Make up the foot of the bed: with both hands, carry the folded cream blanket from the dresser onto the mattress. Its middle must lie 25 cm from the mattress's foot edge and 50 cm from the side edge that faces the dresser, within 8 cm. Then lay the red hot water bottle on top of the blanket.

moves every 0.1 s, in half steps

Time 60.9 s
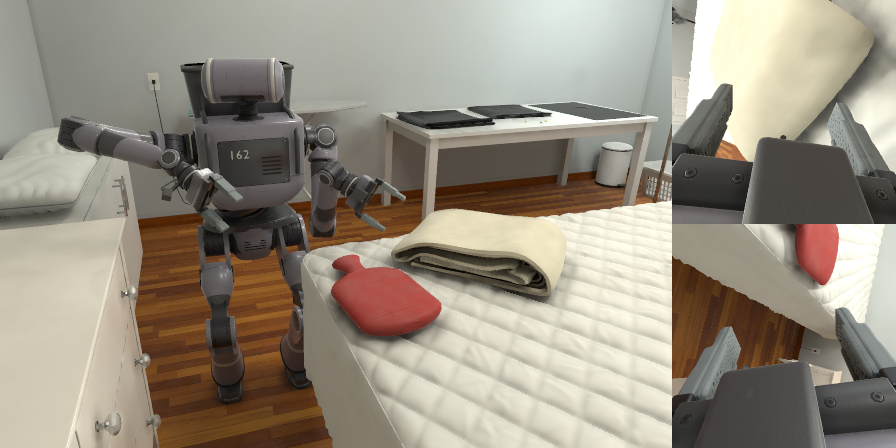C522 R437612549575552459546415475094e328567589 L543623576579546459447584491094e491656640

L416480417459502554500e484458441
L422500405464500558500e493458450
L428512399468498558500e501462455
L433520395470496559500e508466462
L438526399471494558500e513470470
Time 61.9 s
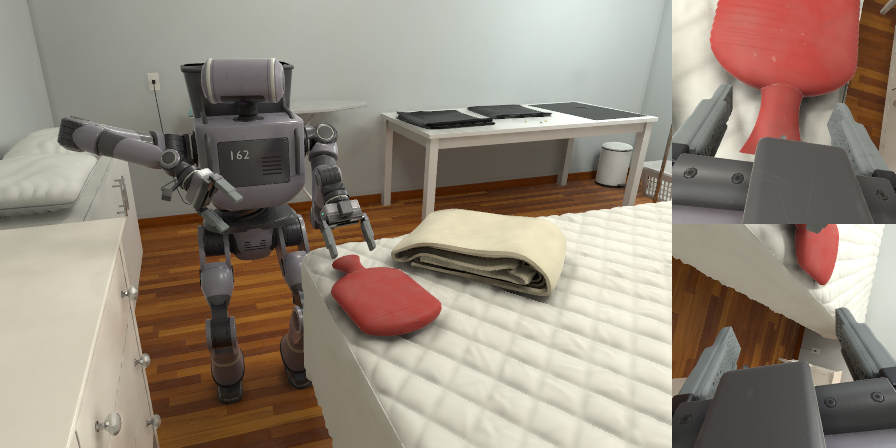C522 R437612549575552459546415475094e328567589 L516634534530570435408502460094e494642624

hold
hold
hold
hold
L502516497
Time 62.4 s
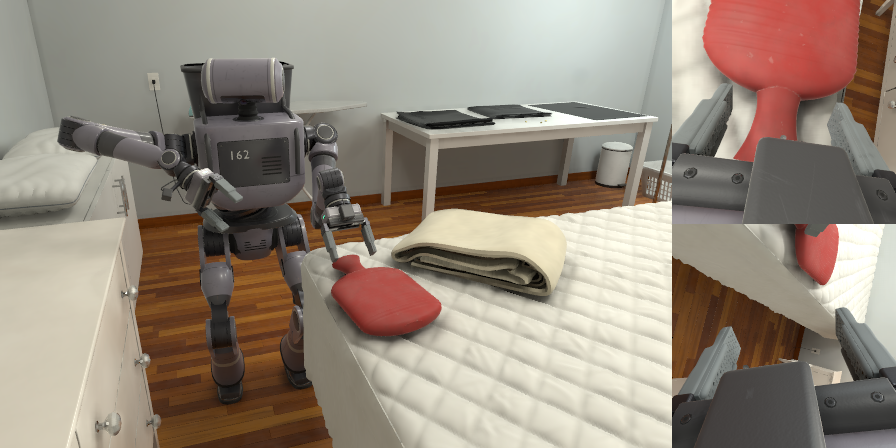C522 R437612549575552459546415475094e328567589 L516635533529570435408501460094e494642624

L503530495
L503540492
L503540492
L503536492
L503532495
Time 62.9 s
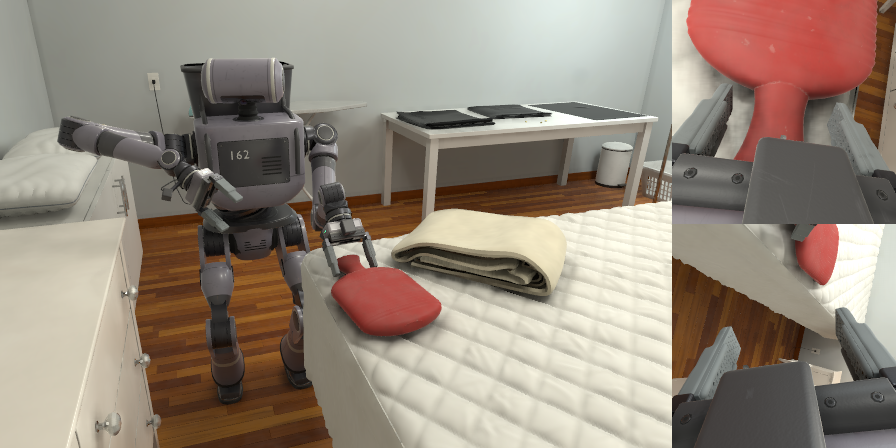C522 R437612549575552459546415475094e328567589 L517645531529571435408501460094e494645626

L502518497
hold
L500500500
L500500500500500500460
L500500500500500500460
L500500500500500500460
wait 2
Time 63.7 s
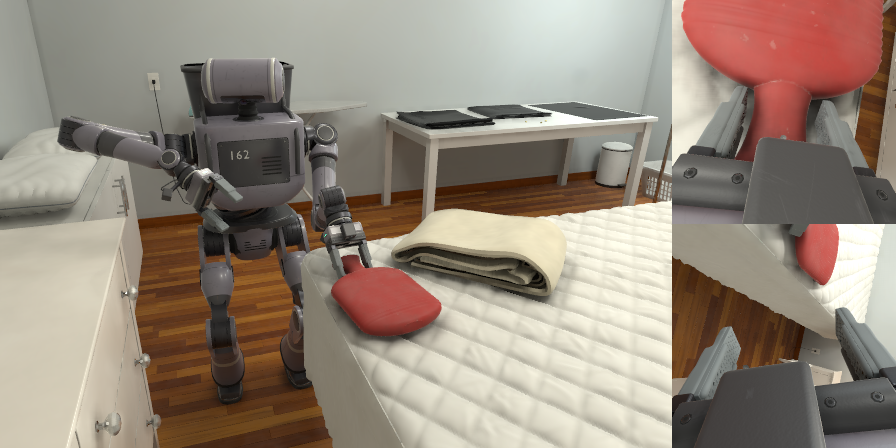C522 R437612549575552459546415475094e328567589 L518647530529570435408501460057e494645627

L500500500500500500460
L500500500500500500490
L500500500500500500490
L500502500500500500490
hold
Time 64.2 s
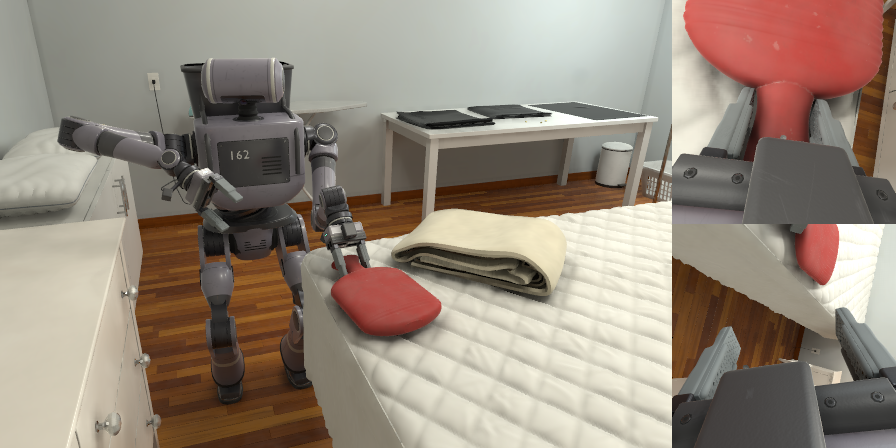C522 R437612549575552459546415475094e328567589 L518646530528570435409499459055e494645627

hold
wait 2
L498480503
L496458507
L493428510
L494408513
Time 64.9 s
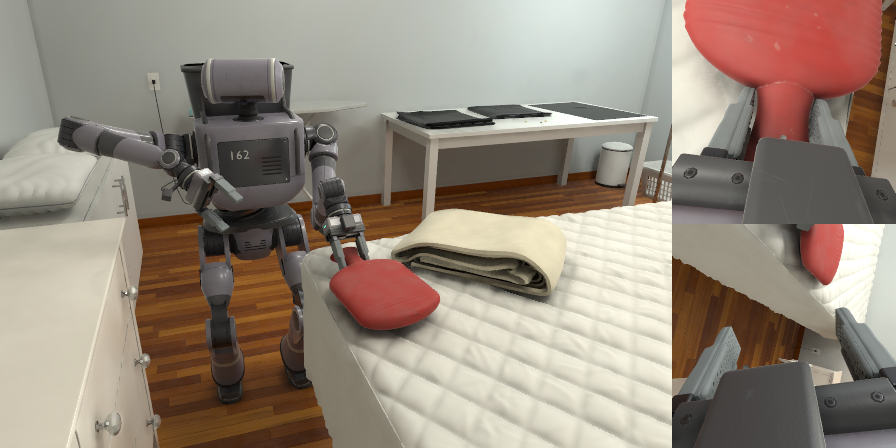C522 R437612549575552459546415475094e328567589 L517641532528572436409500460055e494642624

L494398516
L497398515
L512402522497496498500
L534412532497490498500
L568440543497482498500
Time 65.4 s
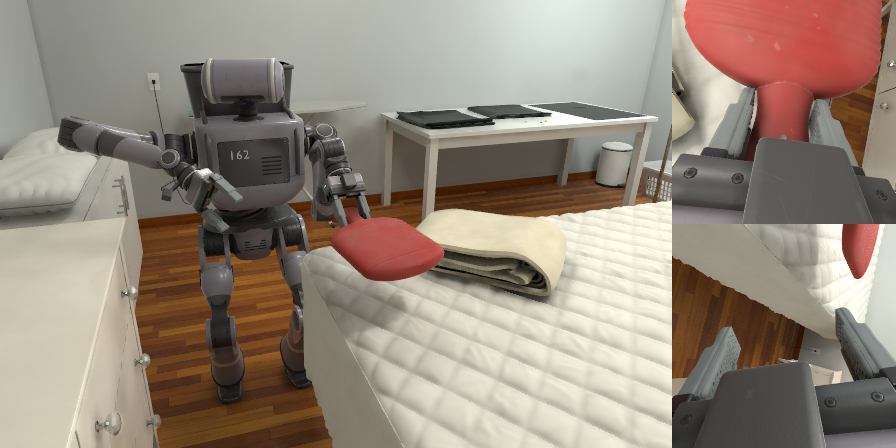C522 R437612549575552459546415475094e328567589 L519614538530572437410500457055e496631616

L595470551497474498500
L610490554497470498500
L613496554497470498500
L612498555497470498500
L610498554497470498500
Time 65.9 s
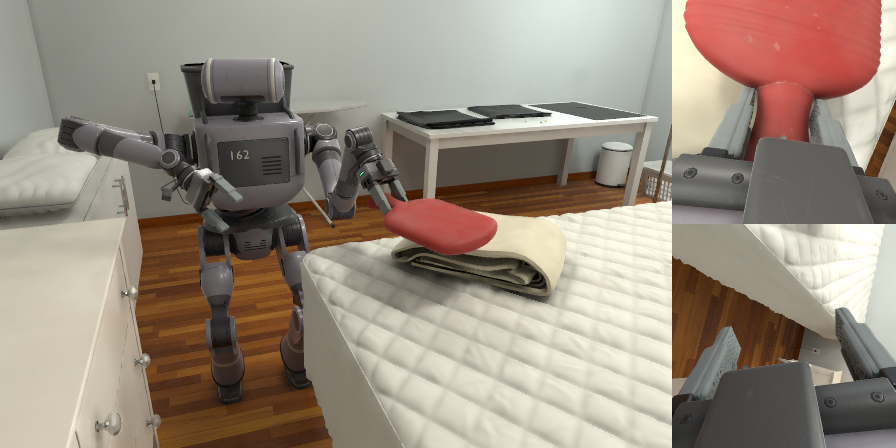C522 R437612549575552459546415475094e328567589 L546610552546571447424500435055e508631618

L612496555499470497500
L608496555499470497500
L609496556498470496500
L602498553497472498500
L580516541498478499500
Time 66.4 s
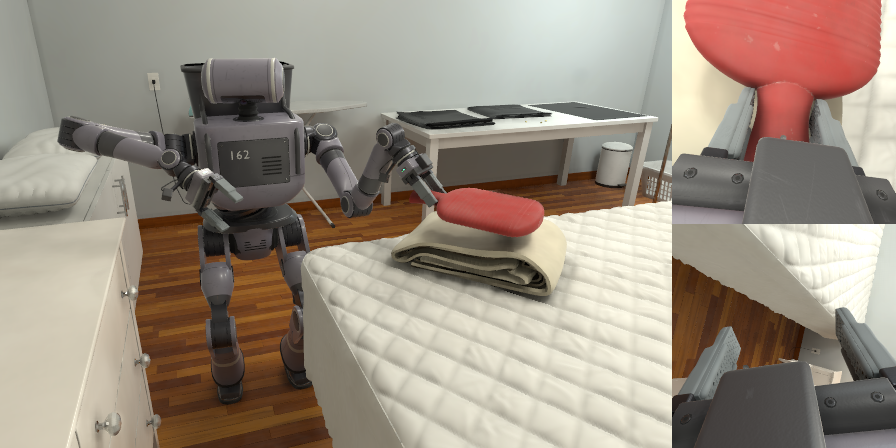C522 R437612549575552459546415475094e328567589 L575610567559571461445500417055e521630622

L555534529499486497500
L527544513498494496500
L507542504
L498534499
L498524499499500497500
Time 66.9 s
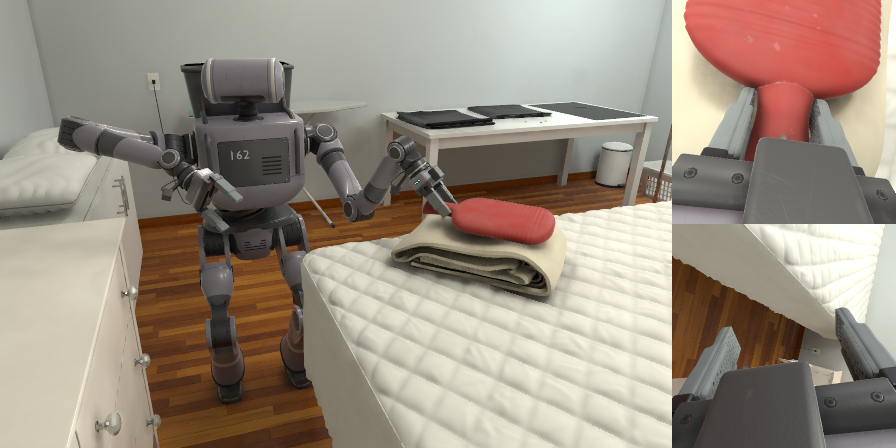C522 R437612549575552459546415475094e328567589 L583619571561571465451500413055e521637627

L498516499
hold
hold
hold
L500500500498500499500
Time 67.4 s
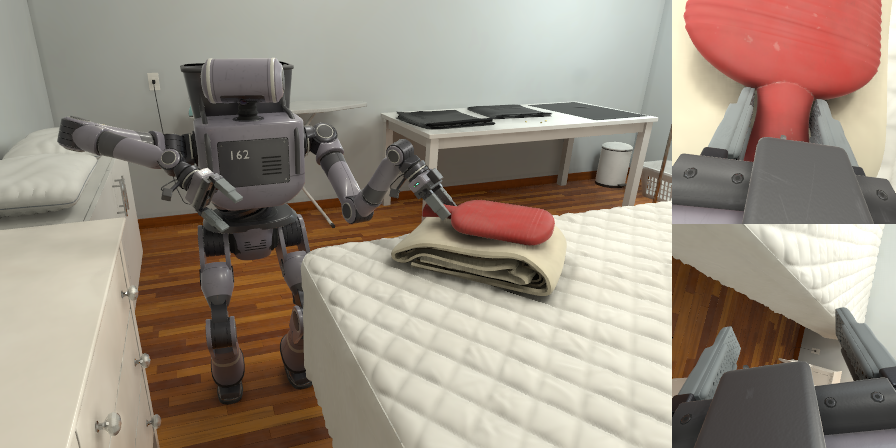C522 R437612549575552459546415475094e328567589 L583621571562569464451499413055e521638628

hold
hold
hold
hold
L500500500498500499500
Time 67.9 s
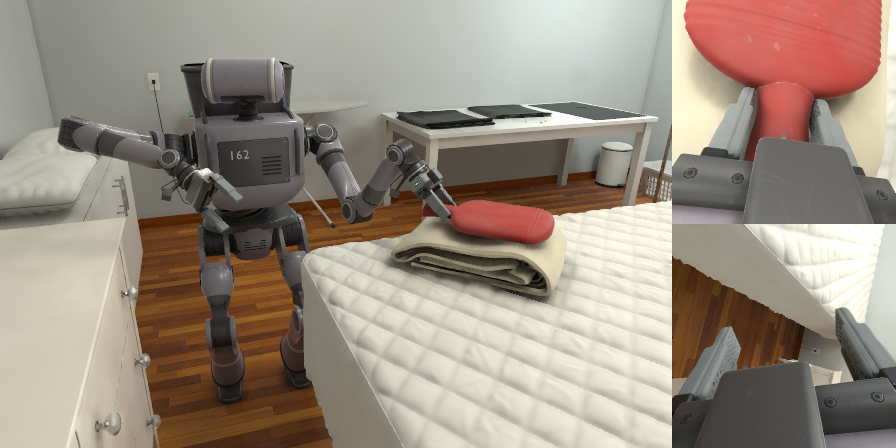C522 R437612549575552459546415475094e328567589 L583621572562569463451498413055e521638628

hold
hold
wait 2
L500500500502500501539
hold
hold
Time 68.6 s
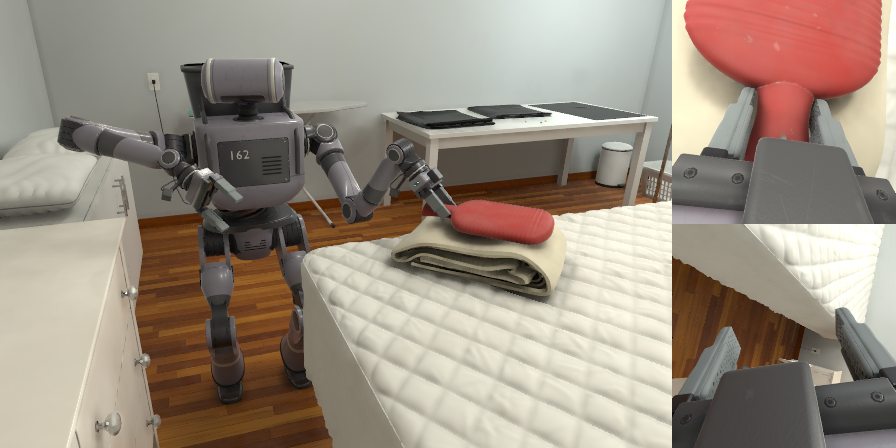C522 R437612549575552459546415475094e328567589 L583621572562570463451498413055e521638628

hold
hold
hold
hold
hold
L499494502503500499500
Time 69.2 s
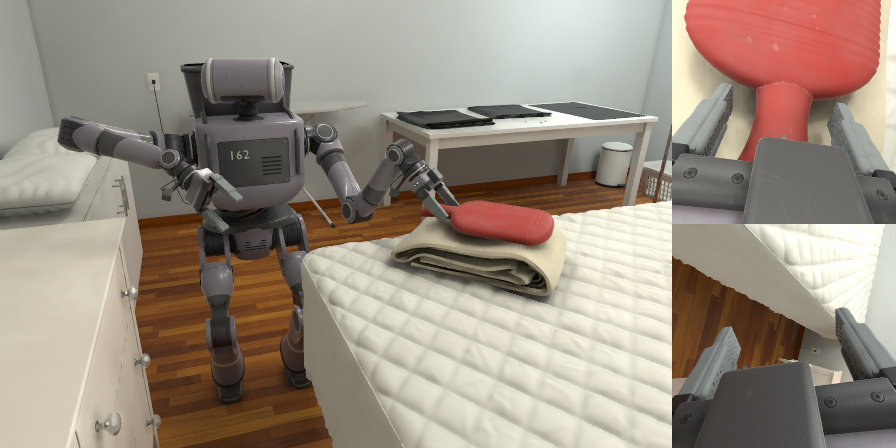C522 R437612549575552459546415475094e328567589 L583621572562570463451498413094e521638628

L496480502506500499500
L489460505
L480440508501502498500
L471428514498504496500
L458428523496508492500
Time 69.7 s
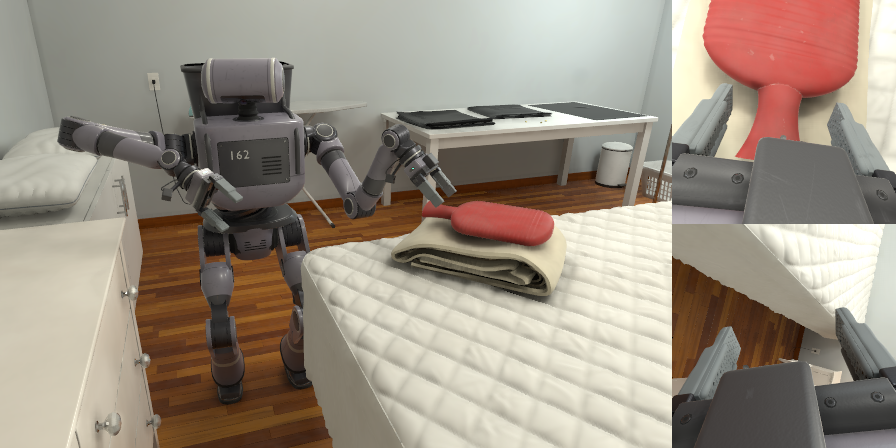C522 R437612549575552459546415475094e328567589 L579609574563569464450500414094e522632624

L449432526493512488500
L446438527492514487500e482496488
L450446524492514487500e467494481
L462460521494510491500e461494479
L478476512496506495500e471494483
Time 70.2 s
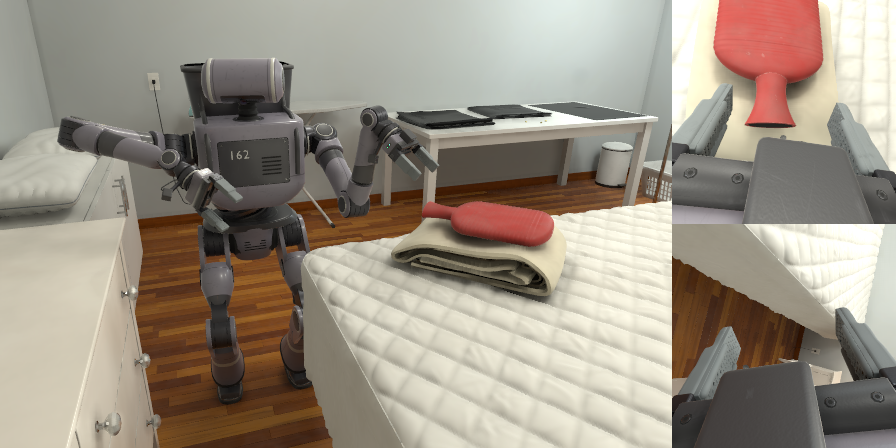C522 R437612549575552459546415475094e328567589 L567594580564560453441500419094e516630620

L491490503e487494491
hold
hold
hold
hold
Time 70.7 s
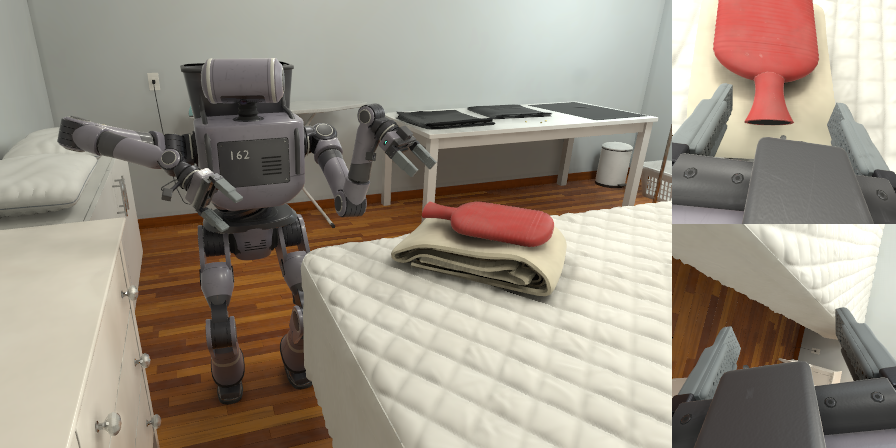C522 R437612549575552459546415475094e328567589 L564592580564559451439500421094e515629619

hold
hold
hold
hold
hold
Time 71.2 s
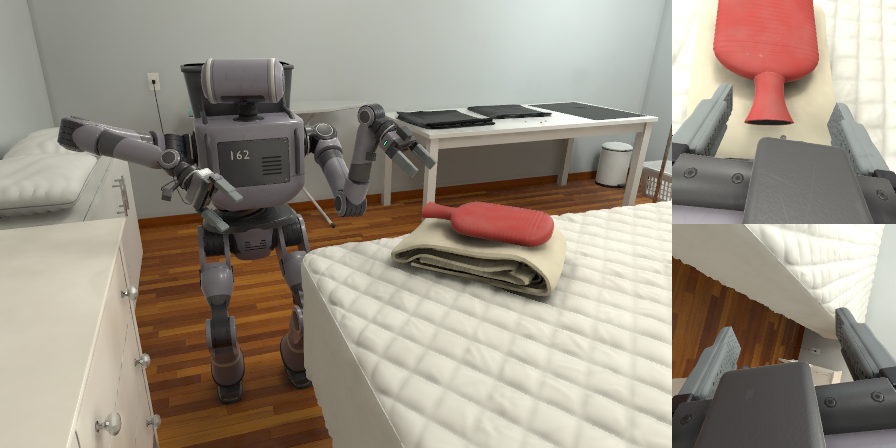C522 R437612549575552459546415475094e328567589 L565592580564559451439500420094e515629619

done
